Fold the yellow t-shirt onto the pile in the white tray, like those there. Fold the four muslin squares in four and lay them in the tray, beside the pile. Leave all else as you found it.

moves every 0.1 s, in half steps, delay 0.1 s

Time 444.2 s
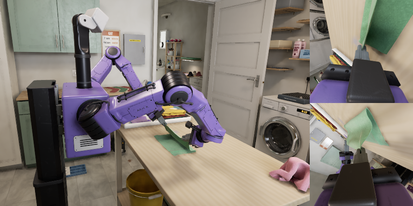C515 R536613499455548575478575438002e514530416 L515615553559576525429565471002e437514577

R472536488500488458500 L472534488508502475500
R470542488500488458500 L470538488508500477500
R471546486502490458500 L471540486508500477500
R474544489502492463500 L475538485507500479500
R480538491503494467500 L480534489506500483500
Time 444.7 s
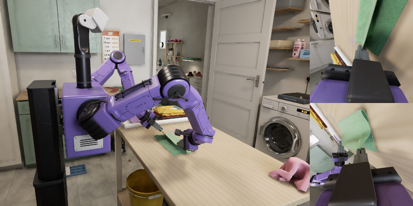C515 R531622497465560572505578437002e512527413 L510622551571564529440577475002e445522579

R486530493503496473500 L486528491505500487500
R491522497501496479500 L491520495503502491500
R494514498500498487500 L494512498
L498506499501500496500
hold
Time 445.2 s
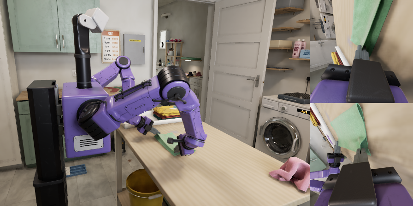C515 R528627496473564572519577439002e512528411 L507627550576558531446582478002e450527579

hold
hold
R500498500
R495494502 L501496503
R492490504500500500514 L505490504502500501514
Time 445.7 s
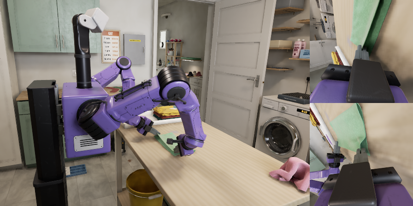C515 R528627496473564572519577439002e512528411 L508627550576557531447582478002e450527579

R491486508 L509486505
R493486508500500500521 L509486503500500500511
R496488507 L508490503499500502500
L504492501499500504500
R503496492 L492494499497500508500
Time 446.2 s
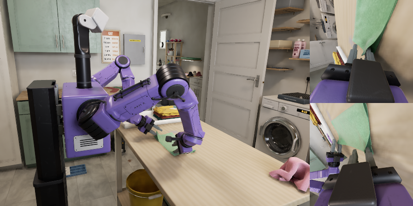C515 R527624497473564572519576439026e511526411 L509625550575558531446581478027e449525579

R509496480e496494494 L479496495495500513500
R514496467e494492487 L465496490492500518500
R516494459 L458494488490500524500
R516488459 L457488490488500528500
R515480463500500500504 L460480493488500528500
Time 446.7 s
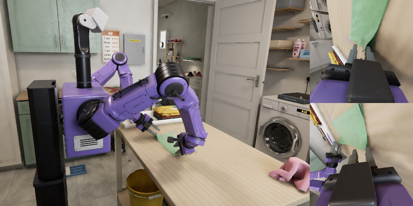C515 R529624492473564572519577439026e511525409 L504624549568567528438574475027e445521579

R513474475494498498500 L470476496490500524500
R511468487489496494511 L478474497490500522500
R512460496480496491500 L485468501490498522500
R515454501475494487500 L488464504490498524500
R512462502479496488500 L492470504
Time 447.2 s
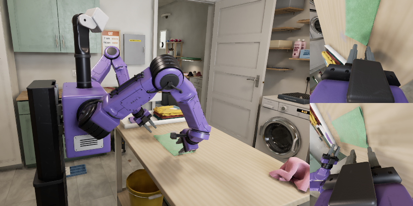C515 R532618488474570567523572434037e507519409 L498619548556579524427561470027e434513579

L496482501
hold
L501498498499500502500
hold
L500500500
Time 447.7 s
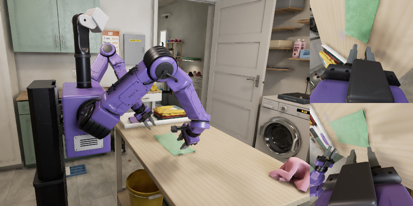C515 R533614488476575561526566429037e502513415 L498616549551583522423555468027e429509577

hold
hold
hold
R506490502489496496507 L498486506497498509500
R511480504477492492515 L494472511494498519500
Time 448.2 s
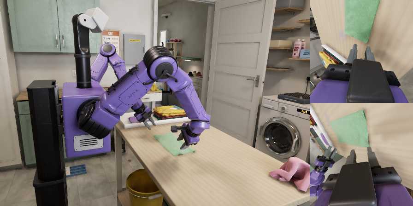C515 R533614488476576561526566429037e502513415 L498616549551583521423555468027e429509577

R514476509470492488500 L492460516489496526500e451488507
R513480513467492486510 L493456521486498527500
R506490532465496484500 L496454530486498527500
R500500551465500486508 L499452540486500527500
R492506573467502486500 L504454550489500526500
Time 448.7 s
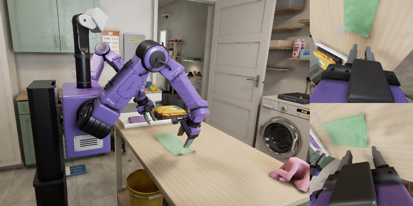C515 R535611492481589541535545418070e494507432 L497607554534593515415537463027e419508581

R483508587468504487508 L508458558490500524503
R477510598470504488500 L513462561490500522500
R474512595472504488500e459522600 L513468560491500520500
R480510569e489520551 L510478544493500514500
Re519514500 L507488523
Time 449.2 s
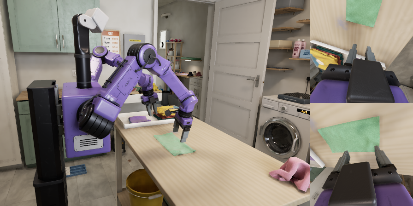C515 R532612508489597523536525410078e487508451 L498600564521597509411523461030e415512586

Re542508464 L502494507499500504500
Re550508447
R500500500500500500500e554514442
R498500506499500497507e548518453 L501500503499500502500
R495506528489502494500e526522498 L509496518497500508500
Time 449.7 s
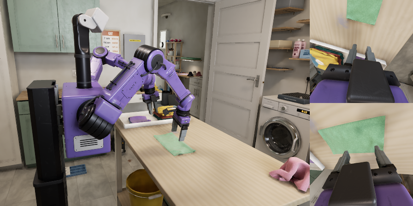C515 R531613511490597520536522409085e495512445 L499599566518598508410520461030e415514587

R489516551480504491500e501528551 L521494532493500514503
R485534569474504489500 L538494545487500521500
R480550576472504488500e481554604 L547498548482500521500
R484560564476502490500e490560585 L543500540483502519500
R487562544482502492500e502560562 L532500524485502514500
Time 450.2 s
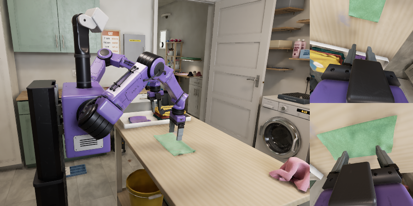C515 R529618522496600506534507406085e494517455 L505598573507600501409507460033e421516588

R494556523489502494500e514550532 L518498510490500509500
R497544509e521538513
R499528504e518524502
hold
R499506502
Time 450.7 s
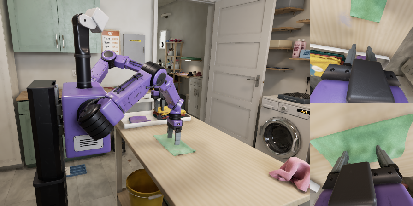C515 R528628526499600500534500406085e497528463 L508598575502600495408500460033e427519589

hold
hold
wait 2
R503506499
R503512499501500498500e507508498
hold
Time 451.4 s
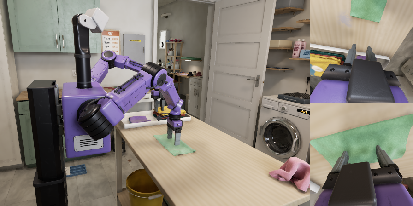C515 R527628526499600500534500406085e497528463 L508598575502600495408500460033e427519589

hold
hold
R500500500
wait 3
R500502500
hold
R500504500
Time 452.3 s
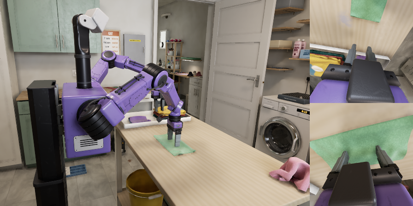C515 R528630526500600500534500406085e498529463 L508598575502600495408500460033e427519589

hold
hold
R501502498500496500500
R501502498500490500500
R501502498500478500500
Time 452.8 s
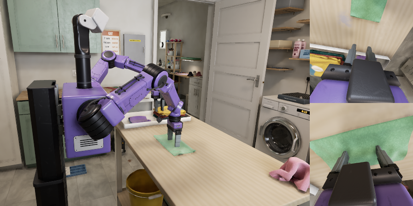C515 R528631526500600500535500406085e498529463 L508598575502600495408500460033e427519589

R501502498500466500500
R501502496500458500500
R501502496500454500500
R501504496500452500500
R501504496500450500500
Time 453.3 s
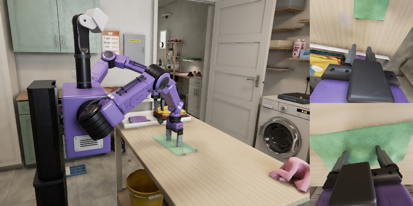C515 R528631526500600500557500418084e500530461 L508598575502600495408500460033e427519589

R501504496500450500500
R501504496500450500500
R501504496500450500500
R501504496500452500500
R501504496500452500500
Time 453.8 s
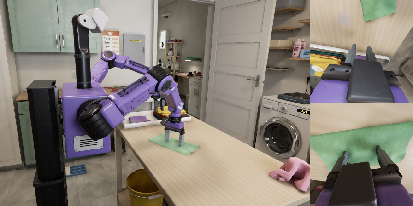C515 R528631525500600500581500442084e503531459 L508598575502600495408500460033e427519589

R501504496500450500500
R501504496500450500500
R501504496500450500500
R501504496500450500500
R501506496499450502500
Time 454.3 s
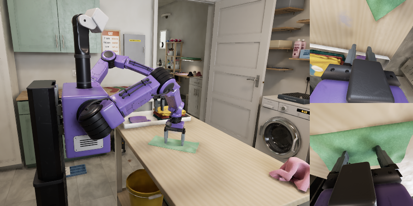C515 R529631525500600501597500475084e506533456 L508598575502600495408500460033e427519589

R502506494500450500500
R501504496500452500500
R501504496500452500500
R501506496498450499500
R501506496498452499500
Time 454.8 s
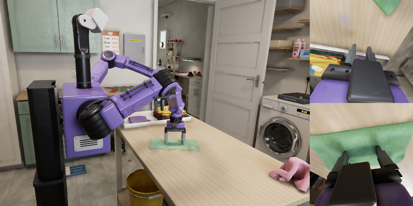C515 R529631524500600500600500506084e508534454 L508598575502600495408500460033e427519589

R501506496500456500500
R501504496500464500500
R501504496500472500500
R501506498500480500500
hold
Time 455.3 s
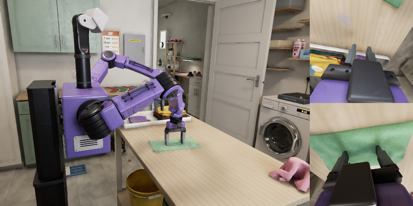C515 R529631523500600500594500533084e510536452 L508598575502600495408500460033e427519589

hold
hold
hold
R503486497500502500497 L510506495498500499500
R508468496500502500490 L524512487498502499500
R523456493500504500490 L548524472496504499500
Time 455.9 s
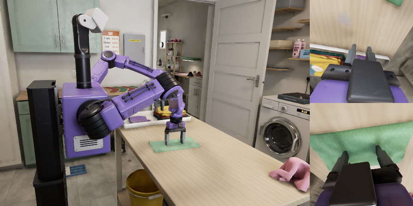C515 R529631523500600500594500535082e510536452 L508598575502600495408500460033e427519589

R539456490500506500484 L569534458496508499500
R557466488 L586544447494510498500
R570478486501506503489 L593550443496512499500
R579486487 L596552442497510497500
R579490487502504501491 L595554439497510497500e592552460
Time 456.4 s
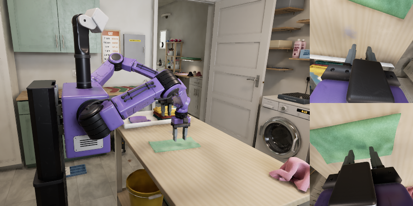C515 R539623521499600501595500532048e511536449 L523605566502600492406499465033e445525582

R574494487500504500500 L591554438497510497500
R569498490501504498497 L589556438497508497500
R563504494 L587560437497506497500
R558512497 L585562436
R549518498 L577558442
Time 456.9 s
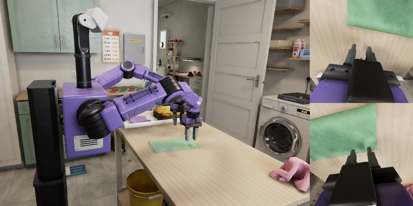C515 R552622519499600501596500529036e513541450 L539615556502600490405499470033e459534574

R540522499500500500496 L565552446
R527522501 L550542458
R518518502 L536532468
R510512501 L524520481
hold
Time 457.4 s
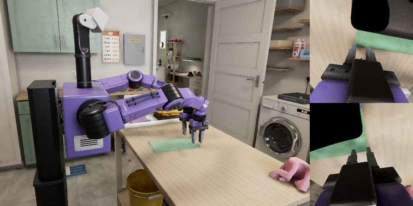C515 R560626519499600501596501529032e513548453 L552625546502599490404499471033e470547562

hold
hold
hold
R503512499 L503512503
R505522498 L506522506
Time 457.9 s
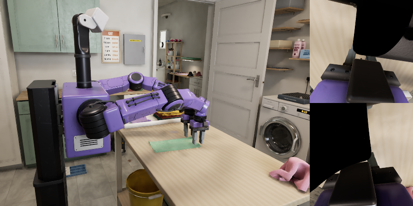C515 R560627519499600501596500529032e513549454 L553627544503599490404500471033e472548560

R505522498503500499500 L504522506
R504514499
L501506503
R500500500500500500500
L500500500
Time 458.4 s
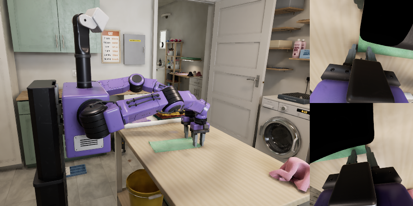C515 R561630519500600502596500529032e514550453 L554630545503599490404500471033e472551560

hold
hold
R500502500
R500504500 L499504497
R500508500 L501508498
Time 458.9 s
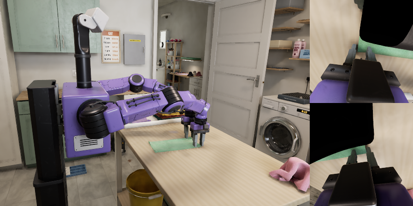C515 R561630519499600502596500529032e514551454 L554630545503599490404500471033e472551560

R500510500 L501512498
R500512500 L500510500
R500512500 L500510500
R498512499 L498514499
R496510499
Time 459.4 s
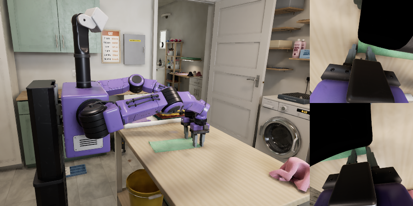C515 R561631519500600502596500529031e513552454 L554631545503599490404500471032e473552559

R494510498500500500496 L494512498500500500495
R494510498 L492510497
R494510498500500500493 L494510498500500500496
R494510498 L494510498
R494510498500500500496 L494510498500500500496
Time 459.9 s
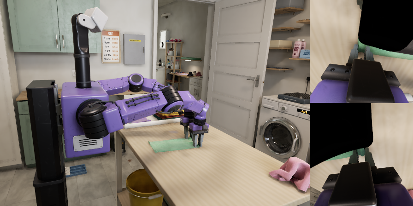C515 R560631519500600502596500529023e514550453 L553631545503599490404500471023e472551560

R492510497 L492510497
R492510497500500500496 L492508497500500500496
R489510496 L491508497
R491510497499500502493 L492510497500500500493
R492510497499500502493 L492510497500500500493
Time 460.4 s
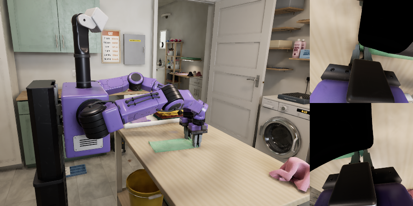C515 R558631518500600502596499529007e514548452 L551631544503599491404500471010e471549561

R496508499 L496508499500500500495
L497508501500500500495
R498510499
L500510500
hold
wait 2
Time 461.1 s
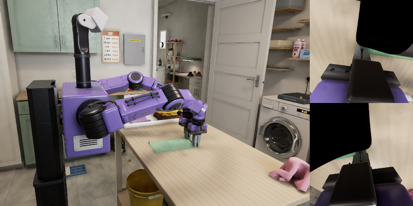C515 R558631518500600503596499529006e514548452 L551631544504600491404501471007e471548561

R498512499
hold
hold
hold
R500510500
hold
hold
R498512499
hold
hold
R500510500
hold
hold
hold
hold
hold
hold
R498512499
hold
R498510499
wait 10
R500512500
hold
R500510500
hold
hold
hold
hold
R498512499
hold
R500510500
hold
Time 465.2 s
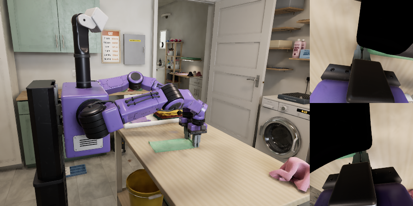C515 R558631518500600502596500529006e514548452 L551631544504600491404501471007e471548561

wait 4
R498512499
hold
hold
hold
R494496498498500499500 L492494499
R489480496499500497500 L488480498498500499500
R483466494499500496500 L484466497499498497500
R481458494500498494495 L482456496499498496500
R485468495 L485466495
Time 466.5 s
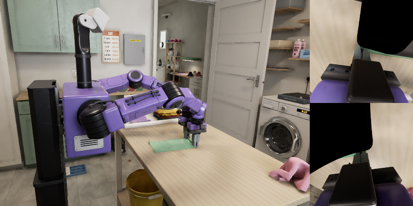C515 R556628518501600502596498529005e513542450 L549628544504599490404501471007e469543564

L491482497501500498500
R498496499
hold
hold
hold
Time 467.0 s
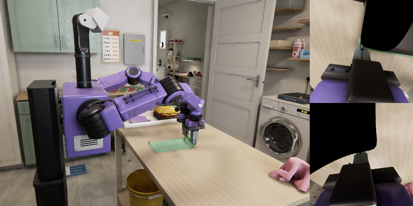C515 R555625517503600502595497530003e513540449 L548625543506599491405503470007e467540564

hold
hold
hold
R494494498501500498500 L494494498501500498500
R489488496501500496500 L489486496501500496500
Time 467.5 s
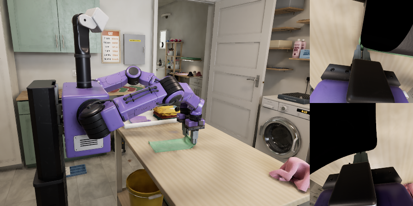C515 R555625517503600502595497530003e513540449 L548625543506599491404503471007e467540564

R479476493503500492500 L479474495503500492500
R474468491503500491500 L471468492503500491500
R470462490504502489500 L468462489504500489500
R468462489503502491500 L468462489504500489500
R470464490503500491500 L470464490504500489500
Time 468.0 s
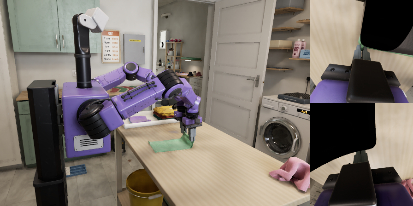C515 R551620516508600504595491529003e511533446 L544620542511599492405508471007e463533566

R473468493504500493500 L473470493503500491500
R479476495503500492500 L479476493503500492500
R485482495502500494500 L485482495
R491490497 L491488497
hold
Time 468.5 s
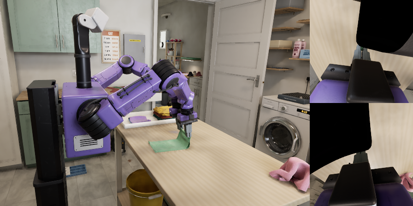C515 R546614515514599506595485529003e507524442 L539614540517598495406515471007e457525568

hold
hold
R492492497501500498500 L491494497501500496500
R483486494502500494500e490482486 L481486494502500494500
R467478491504500489500e479464480 L466478488502500488500
